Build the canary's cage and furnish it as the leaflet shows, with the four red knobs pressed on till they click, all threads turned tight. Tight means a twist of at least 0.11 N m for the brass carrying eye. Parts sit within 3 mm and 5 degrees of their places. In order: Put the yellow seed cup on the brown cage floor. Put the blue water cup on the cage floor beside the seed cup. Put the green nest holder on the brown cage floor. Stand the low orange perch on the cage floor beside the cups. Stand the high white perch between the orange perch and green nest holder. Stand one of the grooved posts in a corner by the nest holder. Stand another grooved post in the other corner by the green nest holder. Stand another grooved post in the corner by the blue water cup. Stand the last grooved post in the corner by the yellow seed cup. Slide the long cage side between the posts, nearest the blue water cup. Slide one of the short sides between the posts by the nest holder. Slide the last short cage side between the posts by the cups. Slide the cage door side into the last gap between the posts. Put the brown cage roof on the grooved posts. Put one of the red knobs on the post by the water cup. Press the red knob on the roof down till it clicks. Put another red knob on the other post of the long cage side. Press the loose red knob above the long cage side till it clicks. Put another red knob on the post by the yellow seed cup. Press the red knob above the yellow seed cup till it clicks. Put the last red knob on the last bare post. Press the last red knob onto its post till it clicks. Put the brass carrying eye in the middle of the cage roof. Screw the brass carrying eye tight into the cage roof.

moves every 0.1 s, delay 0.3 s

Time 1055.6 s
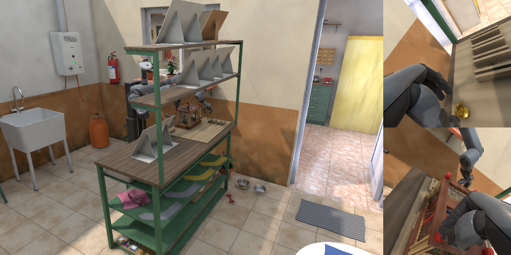C521 R465675864501600500571500571000t516544622i524551625m506546622r486543556e394671790 L550716930499600500400499502040t517482624i526425624m506425624r487459566e472625988

R501488499t500480502i502518500m500516502r500498508 L501518499
R500484498m500516502r500498506 L500519499
R499483495m500509501 L500519500t500499500
R498485486 L499517501t500493500i499505500m500506500
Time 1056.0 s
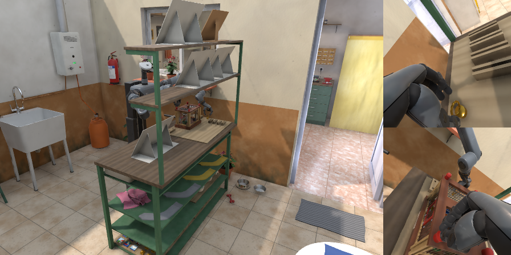C521 R465672864500600500571500571009t517535623i525561625m506561624r487542563e395670790 L550722930499600500400499502040t517482624i526425624m506425624r487459566e475627986

R497490477t500502500i500498500m500499501 L499514500t500488500i499511500m500511500
R495495467t500497500i500503500m500503500 L499509499t500488500i499511500m500512500
R494499458500499501500t500491500i501509500m500509500 Lt500493500i499508500m500504500
R495501455t500485500i501515500m500515500 L500501500t501493498i500502499m500502499
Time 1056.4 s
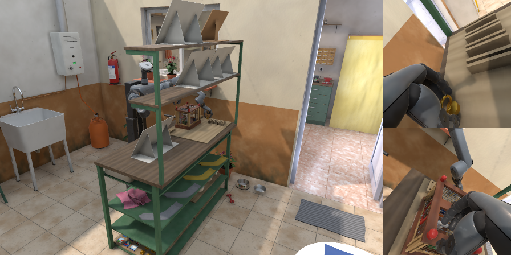C521 R464666858500600499571500571028t516525624i526569625m506569625r487540566e394667788 L550730930499600500400499502030t517476624i526429625m506430625r487459566e477629984

R496503456t500482500i502517500m500517500 Lt502487496i500504498m500504498r500500497
R496503461t500486500i501513500m500513500 Lt503480493i499508497m500508496
R496503468 Lm500508497r500500497
R497502477 Li499510497m500508497r500500497
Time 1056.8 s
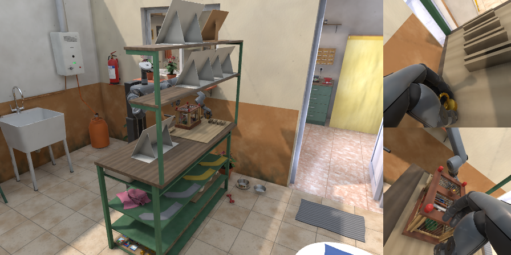C521 R461666839500600500570500571054t517512624i527583625m506582625r487540566e382668783 L550730930499600500400499502019t516470623i525435624m506436624r487459566e477629983

R498501484 Lt502483495r500500497
R499501491 L500495500r500500497
R500500497 L500486500r500500497
L499477499499497500500
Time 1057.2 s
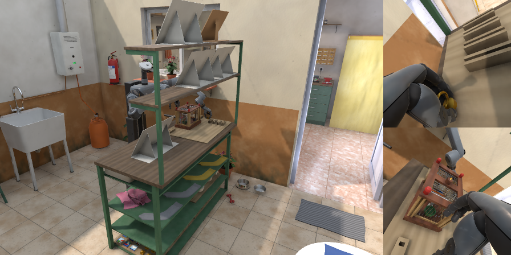C521 R459667828500600500570500571070t516503624i527590625m506590625r487540566e376669782 L550730930499600500400499502016t517468623i525435624m506437623r487459562e477629983

L497471498499492500500r500499497
L495469496500487500500
L493470495501484500500
L491471493501483500500t501483494r500499499
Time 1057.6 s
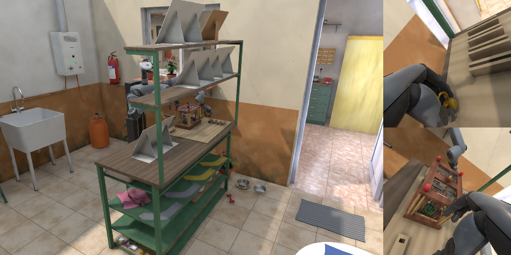C521 R459667827500600499570501571070t516503624i527590625m506590625r487540566e376669782 L549720930499600499400499494016t516468623i525435624m506437623r487459558e475627986

L489471492500482500500
L487471491500481500500e502490493
L486472490500481501500
L485473488501482501500
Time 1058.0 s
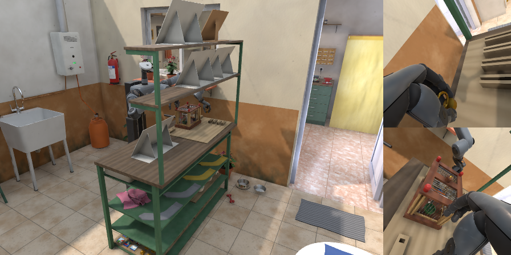C521 R459667827499600499570501571070t516503624i527590625m506590625r487540566e376669782 L545707927500600499405500468016t516468623i525435624m506437624r486458557e474624986

L483475487501482500500
L483475486500481500500
L482477485500481501500
L482477484501481501500
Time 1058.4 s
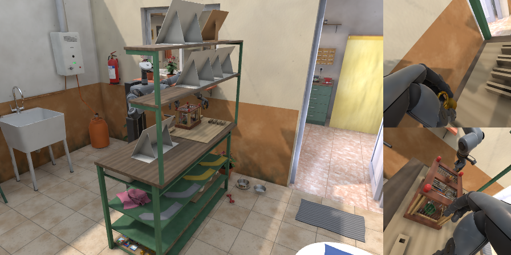C521 R459667827500600499570501571070t516503624i527590625m506590625r487540566e376669782 L539696922500600500416500446016t516468623i525435624m506437624r486457557e475620982

L482478484501482500500
L481479483500482500500
L480480483500481501500
L480481482500481501500
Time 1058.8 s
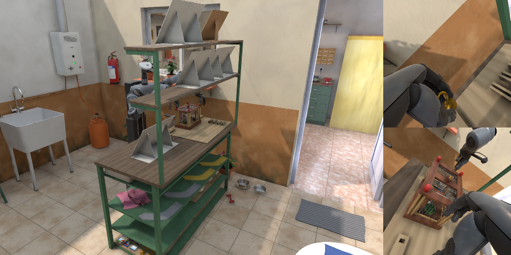C521 R459667827500600499570501571070t516503624i527590625m506590625r487540566e376669782 L531686916500600500435500424016t516468623i525435624m506437624r486457557e479617975

L480484481501482501500
L479485479501482500500e507491474
L479487478500482500500e503484472
L478489478500482501500t502484495m500509497e501483471
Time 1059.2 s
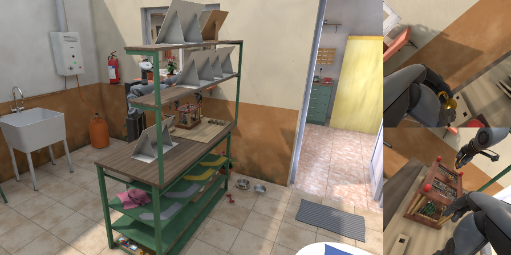C521 R459667827500600499570501571070t516503624i527590625m506590625r487540566e376669782 L522678908500600500459500409016t516468623i525435624m506437624r486457557e482615966

L478491478500481501500e499484472
L478492478500481500500e497484472
R500500500 L478493477500482500500e496484473
L478494477500482500500e495486474
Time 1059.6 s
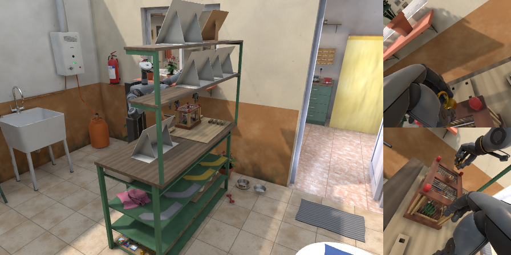C521 R459667827500600499570501571070t516503624i527590625m506590625r487540566e376669782 L513673898500600500486500401016t516468623i525435624m506437624r486457557e483608954

L479495478500483500500e497491477
L480496479499485501500e499497481
L482497481499487501500
L485498485500491500500
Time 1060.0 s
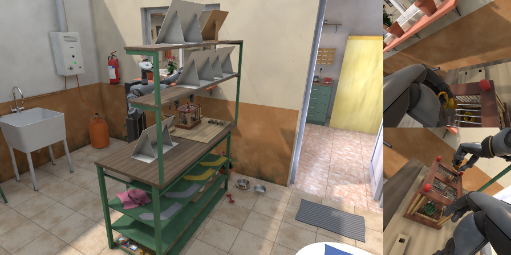C521 R459667827500600499570501571070t516503624i527590625m506590625r487540566e376669782 L503670888501600501514501401016t516468623i525435624m506437624r486457557e481602942

L488500488500496500500t502487496i499509498m500507497
L492500492t502490497i499507498m500506497
hold
Lm500505498
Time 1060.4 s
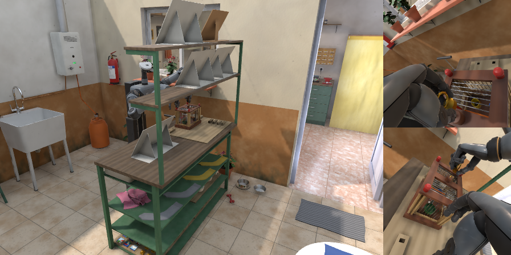C521 R459667827500600499570501571070t516503624i527590625m506590625r487540566e376669782 L496670881500600501527501404016t516469623i525435624m506437624r486457557e481602936

L500500501t501489497
hold
L500501500500501500500
L500502499499503500500
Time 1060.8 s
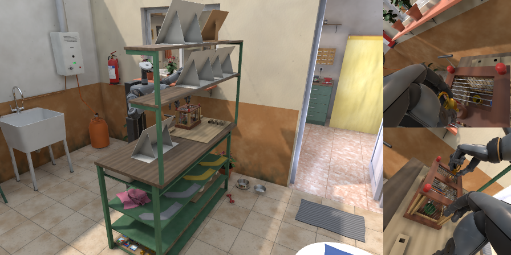C521 R459667827500600499570501571070t516503624i528590625m506590625r487540566e376669782 L495670881500600501527501404017t516470623i525436624m506438623r486457557e481602936

L499504499499504500500
L499504500500504500500
L499504500500504500500
L500505500500503500500
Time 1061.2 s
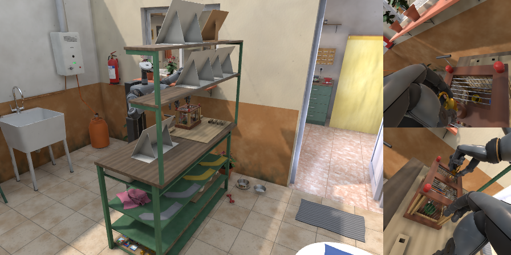C521 R459667827500600499570501571070t516503624i527590625m506590625r487540566e376669782 L495671880500600500523500403017t516470623i525436624m506438623r486457557e481603936

L500505500
L500505500
L499505500
L499505501
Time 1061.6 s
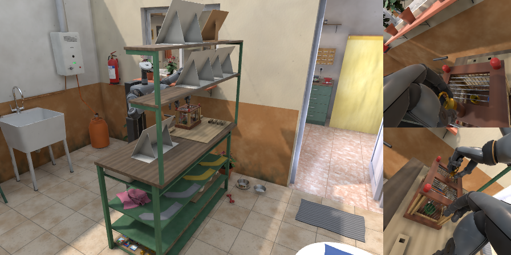C521 R459667827500600499570501571070t516503624i528590625m506590625r487540566e376669782 L495673880500600500520500402017t516470623i525436624m506438623r486457557e481603936

L500505501
L500505500
L500503500
L500499500t501487497m500505498
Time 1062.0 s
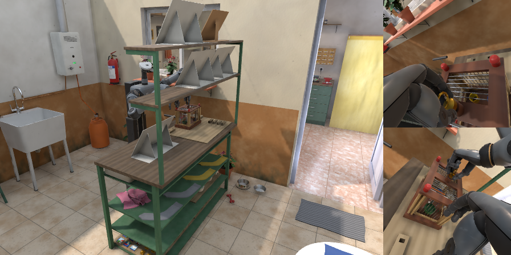C521 R459667827500600499570501571070t516503624i527590625m506590625r487540566e376669782 L495675880500600500520500402016t516470623i525436624m506438623r486457557e482604935

Li500507498
hold
Lt501487496
hold
hold
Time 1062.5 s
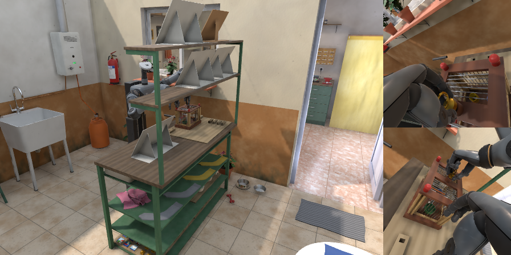C521 R459667827500600499570501571070t516503624i527590625m506590625r487540566e376669782 L495675880500600500520500402016t516470623i525436624m506438623r486457557e482604935

L501500501500508500500t501489497i500506498
L502501501500517500500
L501501501500528499500
L500501501500539499500
L500501501501546500500t501487496i500507498e493489514
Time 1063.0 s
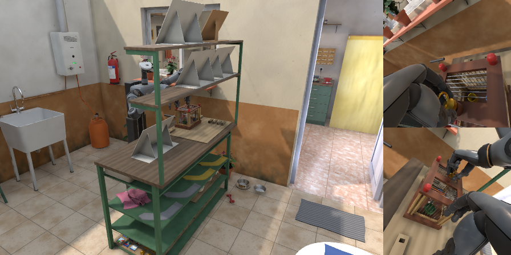C521 R459667827500600499570501571070t516503624i528590625m506590625r487540566e376669782 L495675880500600500507500400016t516470623i525436624m506438623r486457557e481604936

L501501500501549500500t501485495i499508498m500506497
L500501500500550500500t501483495i499509498m500507498
L500500500500551500500
L500500500500551500500t502483495e492500541
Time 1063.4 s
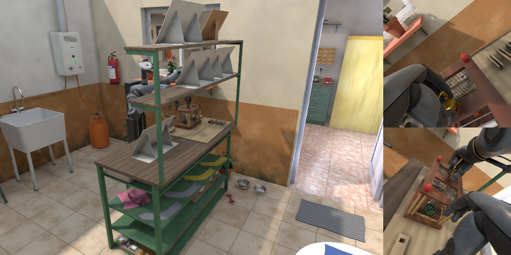C521 R459667827500600499570501571070t516503624i527590625m506590625r487540566e376669782 L495675880500600500444500417016t515469623i525436623m506438623r486457557e479600942

L500501500500550500500m500507497
L500501500500550500500
L500501500500551500500
L500501500500551500500e485522550
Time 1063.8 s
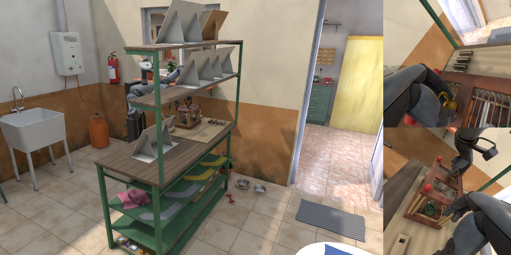C521 R459667827500600499570501572070t516503624i528590625m506590625r487540566e376669782 L495675880500600500402500481016t515470623i525437624m506438623r486457557e476600960

L500501501500549500500
L500501500500540500500
L500500500500529501500t502487496i500507498m500505498
L500500500500515501500t501496499i500502499m500502499
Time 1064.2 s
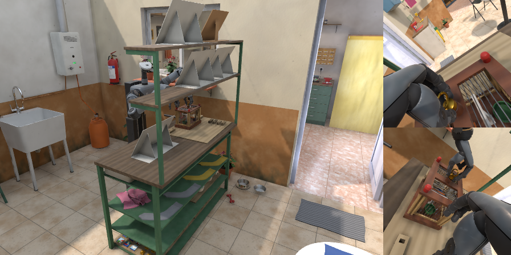C521 R459667828500600499570501572070t516503624i528590625m506590625r487540566e376669782 L495676880500600500417500555016t515470623i525437624m506438623r486457557e471610981

Lt500501500i500499500m500499500
L500499499499496501500i500499500
L500499499499489501500t499501500i500498500m500498500
L500500500500478500500t500502500i500498500m500497500
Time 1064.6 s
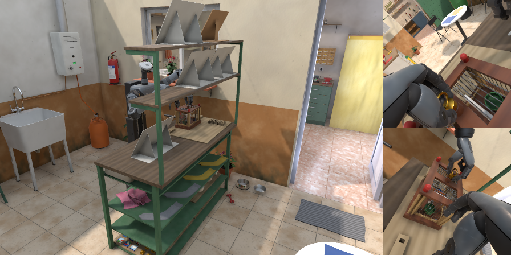C521 R459667827500600499570501571070t516503624i527590625m506590625r487540566e376669782 L495676880500600500434500575018t516471623i525436624m506438623r486457557e469613986

L500500500501467500500t500506500i501494500m500493500r500501502e509482477
L500500499501458500500t501507500m500493501r500501505
L500500498500452500500t501505500r500501505
L501500499500449499500i500498501m500497501r500501506e513476447
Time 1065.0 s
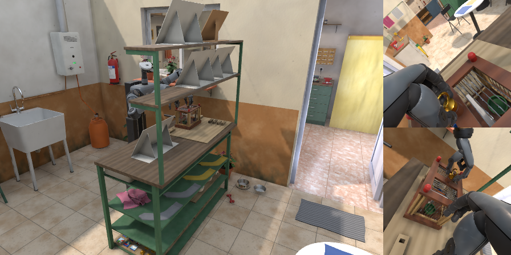C521 R459667828500600499570501571070t516503624i527590625m506590625r487540566e376669782 L495676881499600500414499551024t515474623i525433624m506434623r486458557e471609981

L501499500501448499500t501500500r500501505
L501499500501448500500r500501504
L500500500501449500500e507494452
L500500500501449500500r500500501
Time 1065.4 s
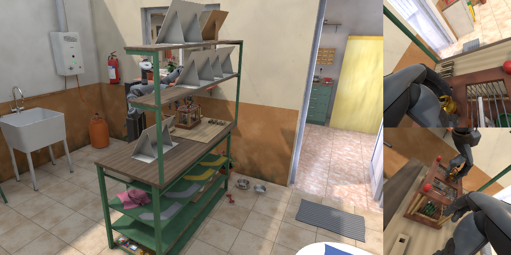C521 R459667827500600499570501571070t516503624i527590625m506590625r487540566e376669782 L495675880500600499402500478034t516479623i526428625m506428625r487459564e476600960

L500500501500449500500r500500501
L500501501500449500500e506507472
L501501501500449501500
L501500501500450501500
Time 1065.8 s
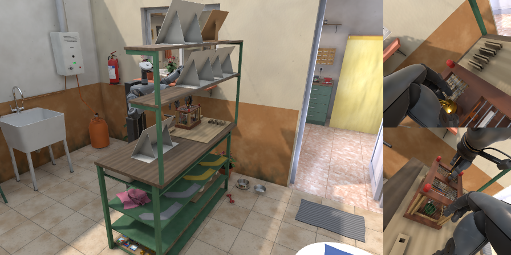C521 R459667827500600499570501571070t516503624i527590625m506590625r487540566e376669782 L495675880501600499446500416034t516478623i526428625m506428625r487460566e479600942

L500500501500450501500
L500500501500450500500e506510499
L500500502500449500500
L500500501500449500500
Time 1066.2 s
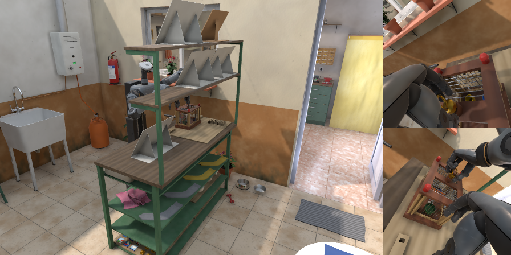C521 R459667827500600499570501571070t516503624i527590625m506590625r487540566e376669782 L495675880500600500530500405034t516478623i526428625m506428625r487460567e482605936

L500500501499450500500
L500500502499450500500e501503527
L499501502499449501500
L499500501499449500500
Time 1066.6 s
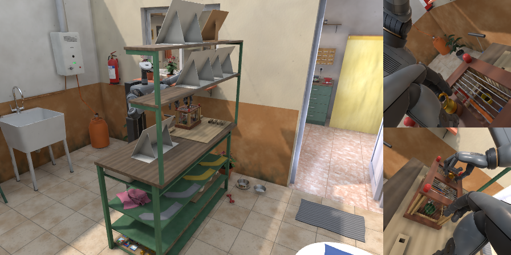C521 R459667827500600499570501571070t516503624i528590625m506590625r487540566e376669782 L495675881501600501583500445034t516478623i526428625m506428625r487460567e485609941

L499500500499449500500e491500541
L499500500499449500500
L499500500499449500500e486505547
L499499500498450500500
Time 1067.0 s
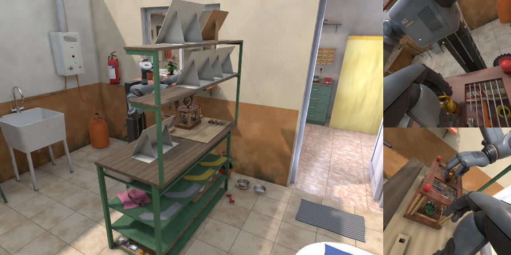C521 R459667827500600499570501571070t516503624i528590625m506590625r487540566e376669782 L495675881500600502598500520034t516478623i526428625m506428625r487460567e483609956

L499499500498451499500t500498500i500504500m500503500
L498500500499460499500t500496500i499506500m500505500
L498500499499471500500t500496500i499506500m500505500e487507524
L499500499499485500500t500496501i499506500m500505500
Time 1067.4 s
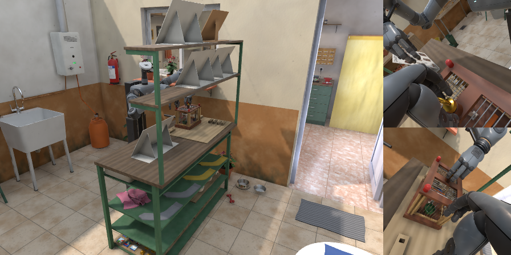C521 R459667827500600499570501571070t516503624i527590625m506590625r487540566e376669782 L495676881499600501557500582033t516478623i526429625m506429625r487460567e476611975

Lt500497501i499506500m500505500
Lt500496500i499506500m500505500
Lt500494500i500502500m500505500
Lt500498499i500501499m500505500
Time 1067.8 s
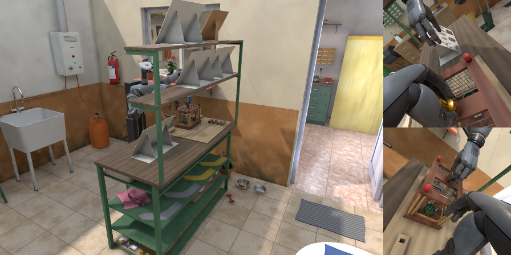C521 R459667827500600499570501571070t516503624i527590625m506590625r487540566e376669782 L494676881499600500532500595021t517474624i525436625m506435625r487460567e473613981

Lt501495499i500505499m500502499
Lt501488496i499510497m500505497r500500498
Lt502483495i499511497m500506496r500500497
hold
Lr500500497
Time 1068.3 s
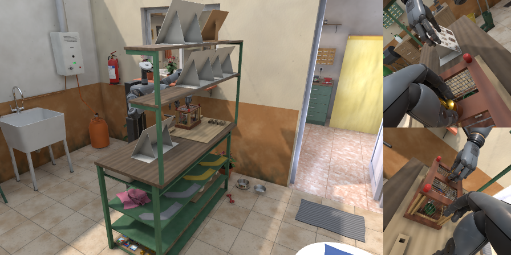C521 R459667827500600499570501571070t516503624i528590625m506590625r487540566e376669782 L494676881499600500533500595018t517473624i525438625m506438625r487460567e473613981

L500499500500507499500m500506498r500500497
L501499501501516499500
L501500501501528500500r500500497
L501500500501538500500
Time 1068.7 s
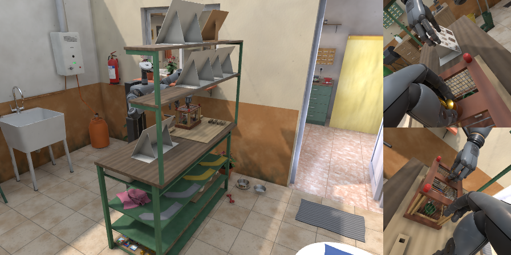C521 R459667827500600499570501571070t516503624i528590625m506590625r487540566e376669782 L495676881499600500537500593016t517471623i525439625m506439624r487460562e473613981

L501500500500546500500t501484495m500507497r500499497
L500500500500550500500t501482495i499511497m500508497
L500500500501551500500t502480494i499512496r500499498e516499456
L500500500501551499500t502479493i499513495m500509496r500499498
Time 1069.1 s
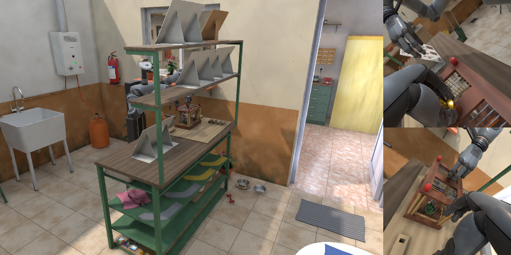C521 R459667827500600499570501571070t516503624i527590625m506590625r487540566e376669782 L495676881500600501574500568016t517471623i525439625m506439624r487460560e480613969

L501500500501551499500
L501500500501551499500r500499499e505497461
L500500500501551499500
L500499500501551499500
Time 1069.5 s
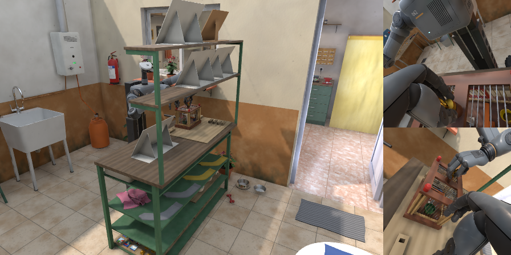C521 R459667827500600499570501571070t516503624i527590625m506590625r487540566e376669782 L495676881500600500599500486015t517471623i525440625m506439624r487458557e486614951

L501499500501551499500e496489477
L500500500501552499500e490480481
L500499499501551499500e486475487
L500499499500551499500e486476494
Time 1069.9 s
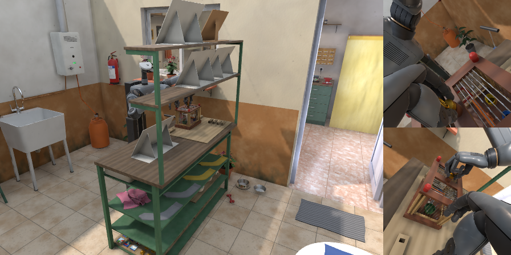C521 R459667827500600499570501571070t516503624i527590625m506590625r487540566e376669782 L495676881499600500568501427015t517471623i525440625m506439624r486458556e485611939

L500499500500552499500
L500499501500551499500
L500499501500551499500e492488520
L500499500500551499500
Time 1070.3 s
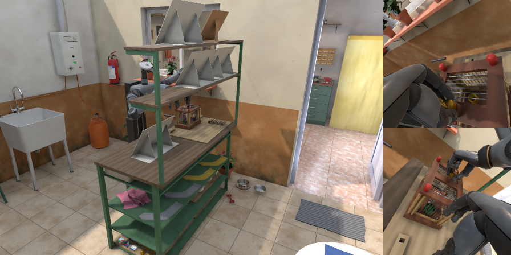C521 R459667827500600499570501571070t516503624i528590625m506590625r487540566e376669782 L495676880499600501497501400015t517471623i525440625m506439624r486458556e480602936

L499499500500551500500
L499500500500551501500
L500500500500551500500
L500499501499551500500
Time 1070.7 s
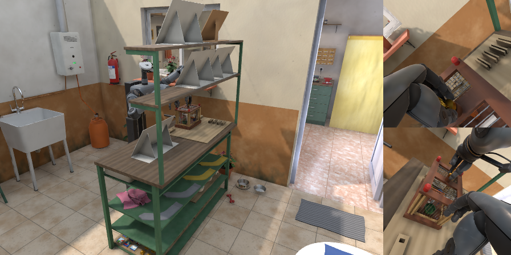C521 R459667827500600499570501571070t516503624i527590625m506590625r487540566e376669782 L495676880500600501427501432015t517471623i525440625m506439624r486458556e478598948

L499499501500551501500
L499500501500549500500
L500499501499540500500
L500499501499528501500t501484495i499509497m500507497
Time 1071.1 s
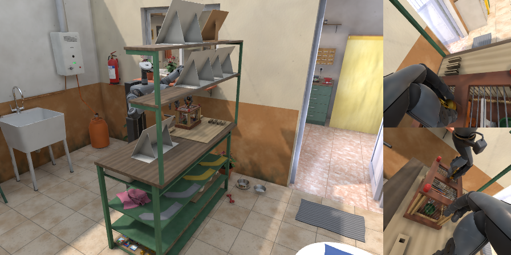C521 R459667827500600500570501571070t516503624i527590625m506590625r487540566e376669782 L495676880500600501400500503015t517471623i525440625m506439624r486458556e475604969

L500499500499515501500t500495499i500503499m500502499
Lt500501500i500499500m500499500
L500499500500496501500t500501500i500499500m500499500e500495496
L500499500500489500500t500501500i500499500m500498500
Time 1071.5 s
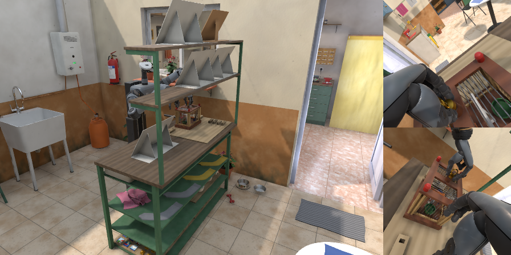C521 R459667827500600499570501571070t516503624i528590625m506590625r487540566e376669782 L495676880500600500417500555016t517471623i525439625m506439624r486458556e471611982

L500499500500478500500t500502500i500498500m500498500
L500499500500467500500t500505500i501493500m500494500r500501502
L501500499500458500500t500507500i501489499m500492500r500501505e511479458
L501500499500452500500t500505500i501492499r500501505
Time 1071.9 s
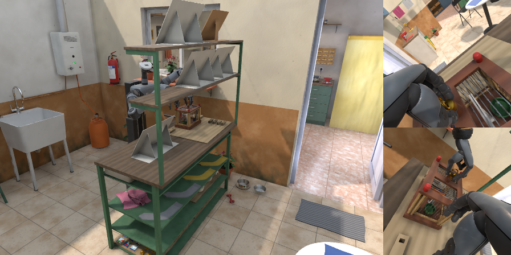C521 R459667827500600499570501571070t516503624i528590625m506590625r487540566e376669782 L495676880500600500411500545020t517473624i525437625m506437624r486458556e472608978

L501500499501449500500t500501500i500497500m500496500r500501505
L500500500501449500500r500501505
L500500500500449500500r500501505e506495454
L500501501500449500500
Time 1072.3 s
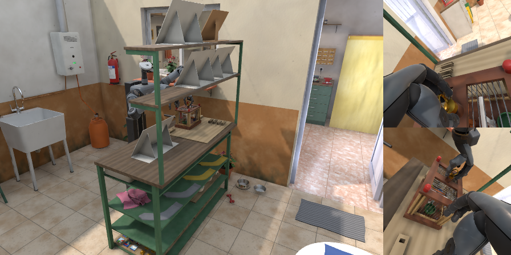C521 R459667827500600499570501571070t516503624i528590625m506590625r487540566e376669782 L495675880500600500402500481035t516479624i526427624m506429624r487459561e477600958

L500501501501450500500
L500500501501450501500e505506473
L500500501500450500500e501501479
L500500501499450500500
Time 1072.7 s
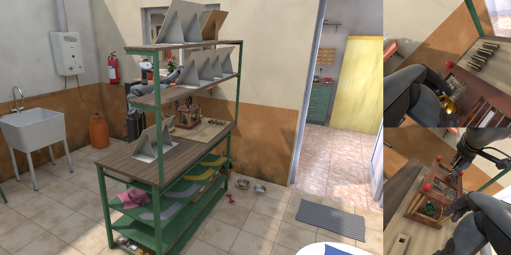C521 R459667827500600499570501571070t516503624i527590625m506590625r487540566e376669782 L495675881500600500443500418034t517478624i526428625m506428624r487460566e479600941

L500500501499450500500e505509494
L500501501500449500500
L500500501500450500500
L500500501499450500500
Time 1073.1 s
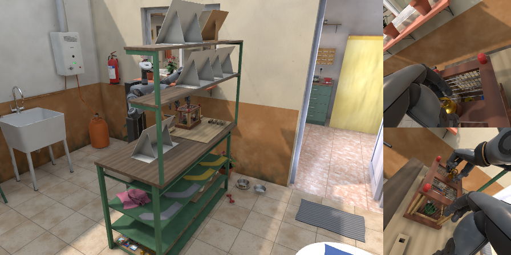C521 R459667827500600499570501571070t516503624i528590625m506590625r487540566e376669782 L495675881500600500517500401034t517478624i526428625m506428624r487460566e481603935

L500501501499450500500
L500501502499450500500
L500500502499450500500
L499500501499449500500
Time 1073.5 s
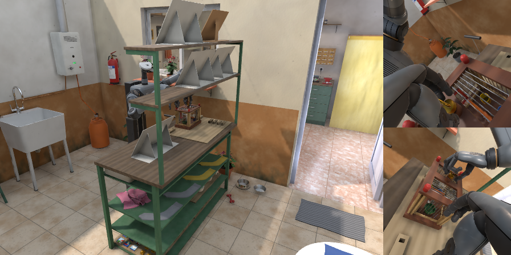C521 R459667827500600499570501571070t516503624i528590625m506590625r487540566e376669782 L495675881501600502586500449034t517478624i526428625m506428624r487460566e484607941

L499500500499449500500
L499500500498450500500
L499500500498450500500e486508549
L499500501499449499500
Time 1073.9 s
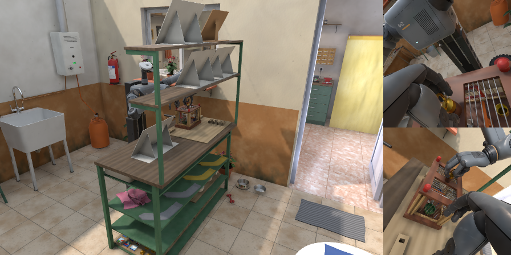C521 R459667827500600499570501571070t516503624i527590625m506590625r487540566e376669782 L495676881500600502597499524034t517478624i526428625m506428624r487460566e482609957

L499499501499449499500e479509546
L498499500498452499500t500497500i500504500m500502500
L499500499498461499500t500494500i499506500m500505500
L499500498499471500500i499506500e489506518
